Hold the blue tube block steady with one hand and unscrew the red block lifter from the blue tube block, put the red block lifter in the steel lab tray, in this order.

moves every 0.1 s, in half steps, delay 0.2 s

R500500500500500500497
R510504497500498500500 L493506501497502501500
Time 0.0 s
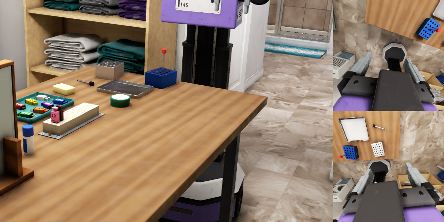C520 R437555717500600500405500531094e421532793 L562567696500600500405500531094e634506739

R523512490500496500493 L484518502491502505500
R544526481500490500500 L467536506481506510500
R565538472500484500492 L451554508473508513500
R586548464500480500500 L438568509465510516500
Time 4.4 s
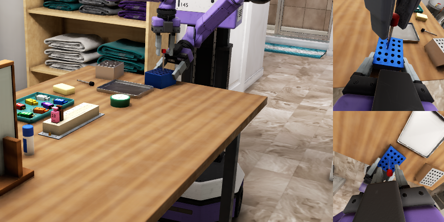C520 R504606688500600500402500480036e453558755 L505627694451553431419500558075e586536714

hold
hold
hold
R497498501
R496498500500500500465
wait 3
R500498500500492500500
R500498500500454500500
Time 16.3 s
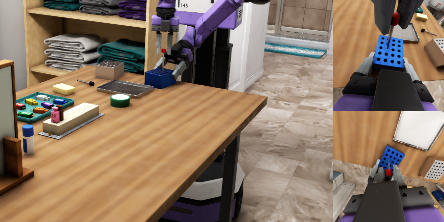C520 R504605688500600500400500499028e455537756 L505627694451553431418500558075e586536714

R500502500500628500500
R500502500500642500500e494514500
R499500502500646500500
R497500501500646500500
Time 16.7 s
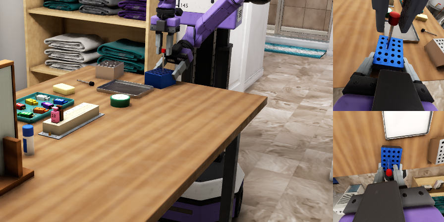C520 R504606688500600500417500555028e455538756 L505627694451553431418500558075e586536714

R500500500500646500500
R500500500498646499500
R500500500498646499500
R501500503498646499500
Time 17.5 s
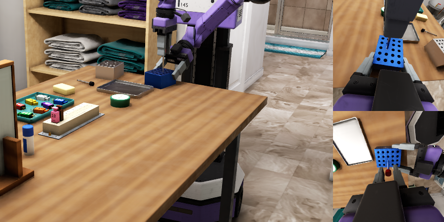C520 R503606689500600500563500577028e454542755 L505627694451553431418500558075e586536714

R501500503498646499500
R499500502498646499500e494522498
R500500500500646500500
R500500500500646500500
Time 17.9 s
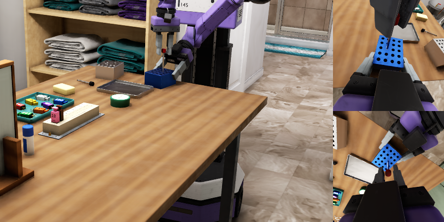C520 R504606689500600500600500505028e453544755 L505627694451553431418500558075e586536714

R500500500500648500500
R500500500500648500500
R499500502500648500500
R500498500498646499500
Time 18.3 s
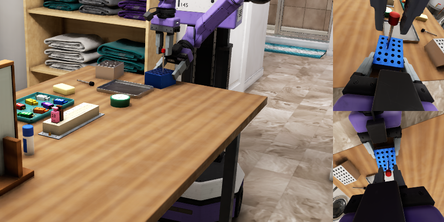C520 R504606689500600500571500429028e453547755 L505627694451553431418500558075e586536714

R499500502500646500500
R500500500498646499500
R500500500500646500500
R500500500500646500500
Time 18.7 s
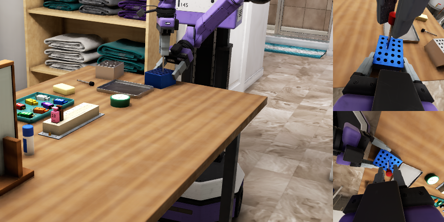C520 R503606689500600500495500400028e452550755 L505627694451553431418500558075e586536714

R500500500501646498500
R500500500500640500500
R500500500500602500500
hold
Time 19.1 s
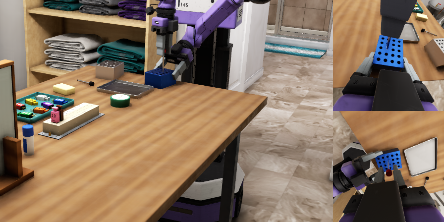C520 R503606688500600500423500436028e452554755 L505627694451553431418500558075e586536714

hold
R499498502500504500472
hold
hold
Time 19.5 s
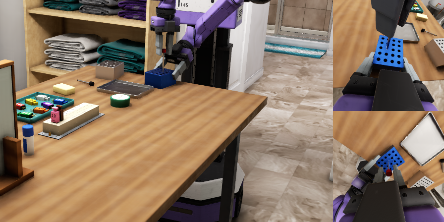C520 R503606688500600500410500456015e453555755 L505627694451553431418500558075e586536714

hold
R502500501500492500500
R502498501500454500500
R502498501500408500500
R502498501500372500500
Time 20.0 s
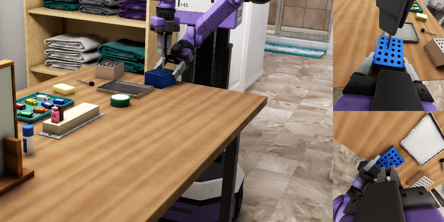C520 R503606688500600500411500454015e453554755 L505627694451553431419500558075e586536714

R500498500500358500500
R500498500500354500500
R500498500500354500500
R500498500500354500500
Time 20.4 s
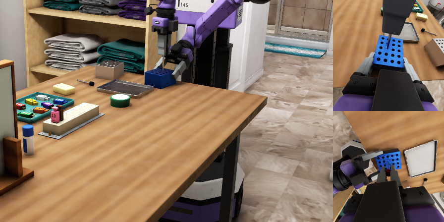C520 R503606688500600500460500408015e453551755 L505627694451553431418500558075e586536714

R500498500499354502500
R500498500499354502500
R500498500499354502500
R500498500500354500500e499488504
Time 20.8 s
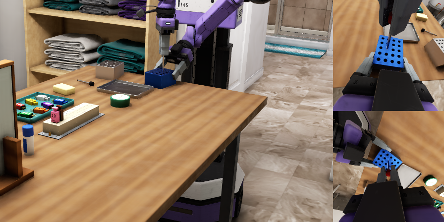C520 R504606689500600500541500409015e453547755 L505627694451553431418500558075e586536714

R500496500500354500500
R500496500500352500500
R500496500500352500500
R500496500500352500500
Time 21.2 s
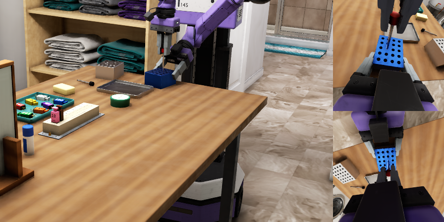C520 R503606689500600500595500468015e453545755 L505627694451553431418500558075e586536714

R500496500500354500500
R500496500500354500500
R502496501500354500500
R502496501500354500500
